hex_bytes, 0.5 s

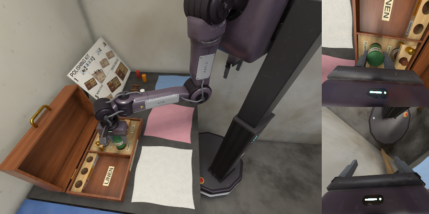R 399 575 786, 0 100 0, -80 0 -60, 110. L -220 609 362, 0 100 0, -100 0 9, 43. Base. Camera 1508, -4 74 67, 100 5 0

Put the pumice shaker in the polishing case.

8008008008008008000007FF7F8891800800800B2D800800800
